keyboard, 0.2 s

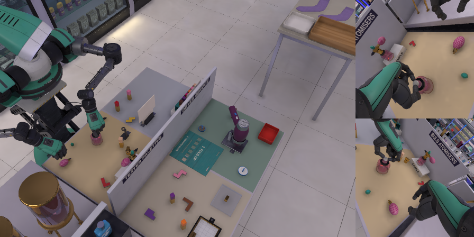R -520 1266 791, -1 100 1, 100 1 -5, 11, tips 15 28 125, 15 66 125, 6 43 74, -10 41 66, -21 39 59. L -387 1318 961, -5 99 10, -46 -11 88, 4, tips 18 -33 106, 19 -60 108, 7 -45 63, -10 -43 55, -22 -41 51. Base. Camera 1397, 3 78 63, 100 -3 0

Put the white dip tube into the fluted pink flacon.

R> d10 r6 w17 q2 z10 thumb 0 -9 0 index 0 9 0 L> x4 thumb 0 4 3 index -1 -6 4
